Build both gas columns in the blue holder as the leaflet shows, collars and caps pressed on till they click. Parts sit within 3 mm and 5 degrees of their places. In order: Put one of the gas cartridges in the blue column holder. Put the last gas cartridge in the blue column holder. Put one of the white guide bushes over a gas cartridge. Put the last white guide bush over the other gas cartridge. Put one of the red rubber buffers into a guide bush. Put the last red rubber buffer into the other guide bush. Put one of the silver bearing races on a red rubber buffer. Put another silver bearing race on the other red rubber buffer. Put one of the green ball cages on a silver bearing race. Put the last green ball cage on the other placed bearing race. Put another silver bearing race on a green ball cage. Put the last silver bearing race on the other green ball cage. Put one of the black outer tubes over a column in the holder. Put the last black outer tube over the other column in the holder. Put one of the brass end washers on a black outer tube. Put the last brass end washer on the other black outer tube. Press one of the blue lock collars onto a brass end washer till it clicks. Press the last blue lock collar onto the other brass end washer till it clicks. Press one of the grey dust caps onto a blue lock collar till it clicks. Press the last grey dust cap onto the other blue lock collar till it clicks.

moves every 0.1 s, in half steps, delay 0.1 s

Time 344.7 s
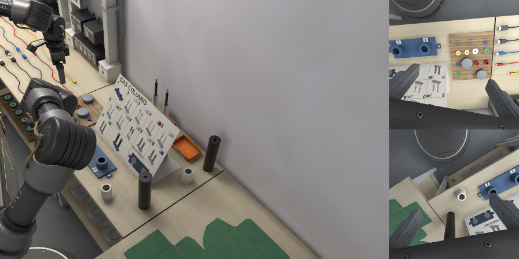C546 R428732440500600500460500591110e450650379 L395732538500600500459500591110e333655525

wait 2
L497500500
L496498501500502497500
L493498504497504494500
L490498504496506493500
L487498507497508491500
L487498507497508489500e463514499
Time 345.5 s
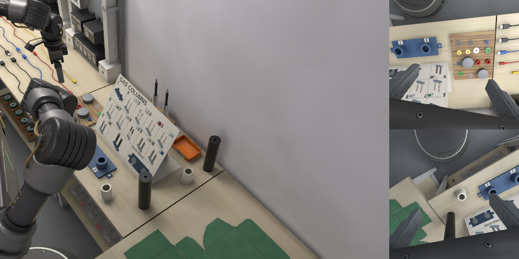C546 R428732440500600500460500591110e450650379 L394731539503600498462503592110e329657526

L484500507496510487500e458518499
L484500507495512486500e453524504
L484502507495516483500e450532509
L484504507496518482500e448538509
L486506505496520479500e445544509
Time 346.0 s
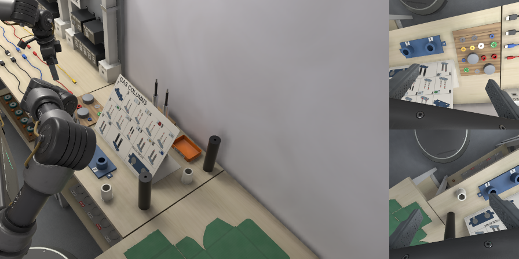C546 R428732440500600500460500591110e450650379 L390731541515599493472511596110e318662527

L487506504495522477500e446550510
L493508501496524476500e449556513
L497512500496528473500e452562516
L503514497498530472500
L509512494499534470500
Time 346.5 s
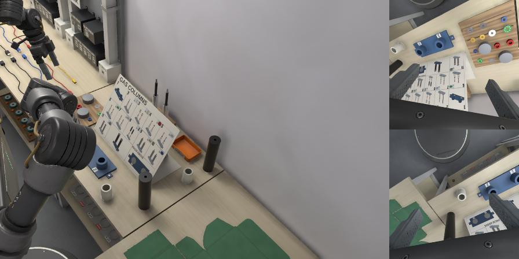C546 R428732440500600500460500591110e450650379 L388734542534593484497518598110e304676531

L517512489502536467500
L524512485502538465500e477584525
L530510479505542465500e487586529
L537506478508544462500e500582531
L544502474511546462500e511578534
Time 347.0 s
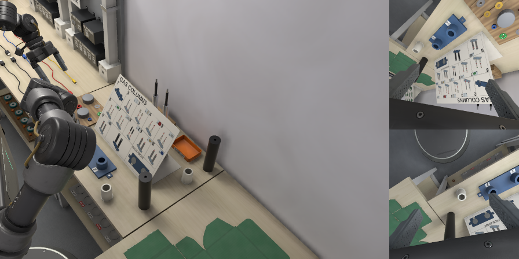C546 R428732440500600500460500591110e450650379 L392737539552580470534513593110e297696537

L550496468512546461500e519574534
L553490463516548459500e528568534
L554484458519548459500e536558535
L557482456522550459500e546546536
L559480451525550459500e559538535
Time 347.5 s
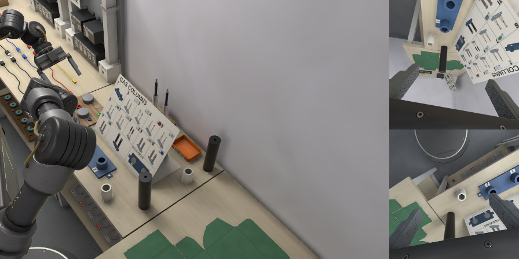C546 R428731440500600500460500591110e450650379 L405735530562564454570483570110e303715546

L557480453526548461500e563528534
L559484454529548464500
L557492458533546468500
L556502460537544472500e577494525
L554510464540542475500e576476518
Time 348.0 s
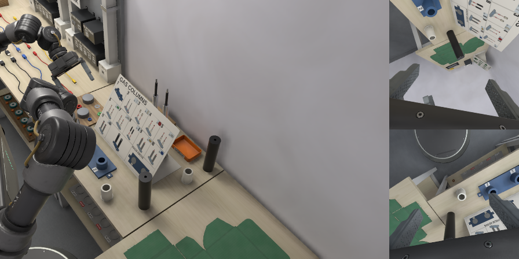C546 R428732440500600500460500591110e450650379 L420732518558556441579445526110e321721554

L553514471544542479500e575460517
L547518477547540482500e576454510
L541518485550538485500e571448504
L534518495553536488500e564438497
L528514503551534489500e555436491
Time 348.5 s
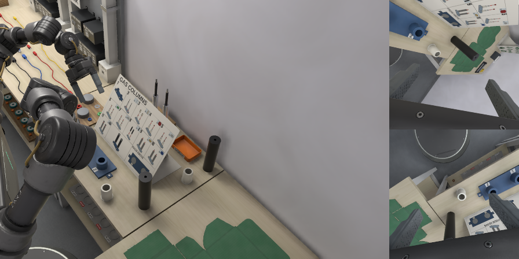C546 R428732440500600500460500591110e450650380 L433735511548569446567432471110e341711557

L522510509551534492500e548432487
L518506516551532495500e541430482
L512500521550530497500e533430479
L508496528545526498500e524434476
L504492533542524501500e519436473
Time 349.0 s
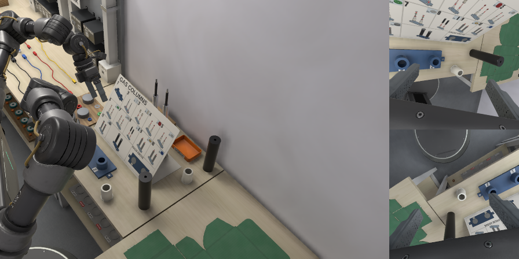C546 R428732440500600500460500591110e450650380 L439738514540586469547451426110e353694554

L499488534541520502500e515440472
L497486534538518502500e510446473
L495484532534516503500e506452475
L494484531528512503500e502456476
L494484528525510503500e500462477
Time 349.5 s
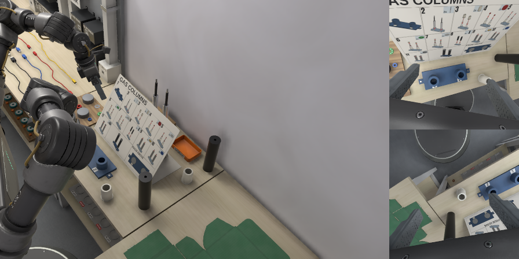C546 R428732440500600500460500591110e450650380 L439735523535593493531482407110e356679547

L494486523521508502500e499470482
L495488518517506503500e500478486
L496490513511504503500e500484489
L497496508507502502500
hold
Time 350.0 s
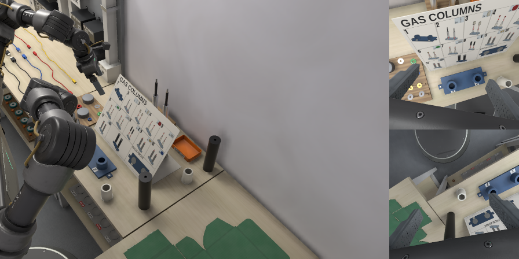C546 R428732440500600500460500591110e450650380 L437732529533594507524499403110e356672542

hold
hold
B500500504
B500500517
L497498500 B500500536
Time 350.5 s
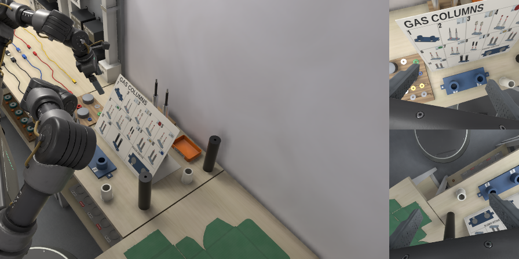C546 R428732441500600500459500591110e450650380 L436731530533594509525500403110e356672542

B500500551
B500500557
L496500501 B500500554
B500500541
B500500523
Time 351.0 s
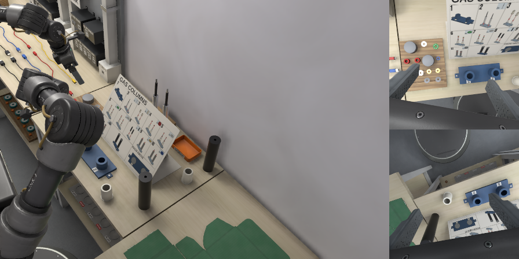C546 R419732452500600500443500582110e452650395 L411731541531594514542500409110e331672539

L506500497
L509500497
L504500499
hold
hold
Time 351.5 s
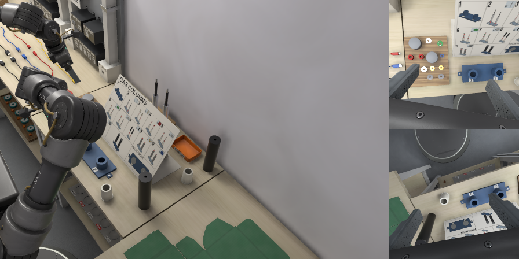C546 R418732453500600500441500581110e452650398 L408731542531594515544500410110e326672538

hold
hold
R521500488501516499500 L523504506501498499500
R543502475503536497500 L546508516501498496500
R567504460503556497500 L573514527503496494500
